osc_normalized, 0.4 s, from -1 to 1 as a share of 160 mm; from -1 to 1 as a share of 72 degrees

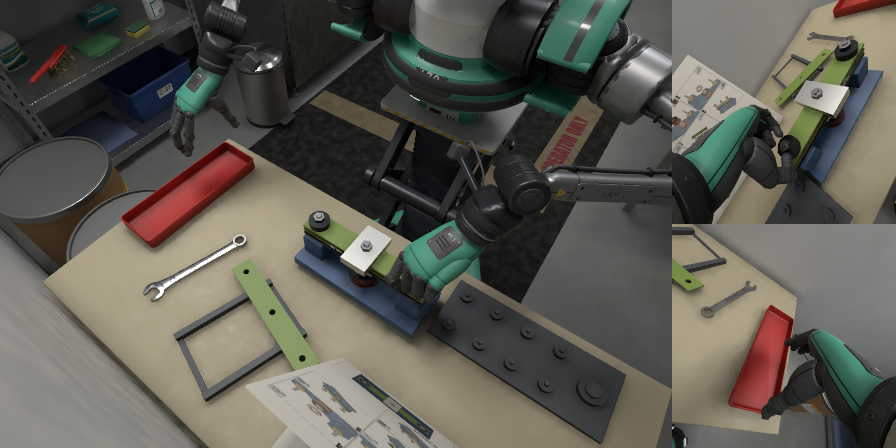R 404 -341 956, 0 2 -100, 98 -19 -1, 96, tips 15 -12 123, 21 106 124, 4 106 125, -13 107 122, -28 104 102. L 447 178 954, 0 0 -100, -86 51 0, 16, tips 17 -25 107, 17 -68 107, 6 -43 74, -10 -40 66, -21 -39 59. Base. Camera 772 282 1542, -46 -38 -80, -60 80 -3

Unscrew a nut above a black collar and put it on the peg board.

[0.000, 0.000, 0.000, 0.000, 0.000, 0.000, -1.00, 0.000, 0.000, 0.000, 0.000, 0.000, 0.000, 0.000, 0.000, 0.000, 0.000, 0.000, 0.000, 0.000, 0.000, 0.000, 0.002, 0.001, -0.016, 0.000, 0.000, 0.000, 0.66, 0.000, 0.000, 0.000, 0.000, 0.000, 0.000, 0.000, 0.000, 0.000, 0.000, 0.000, 0.000, 0.000, 0.000, 0.000, 0.000, 0.000, 0.000]
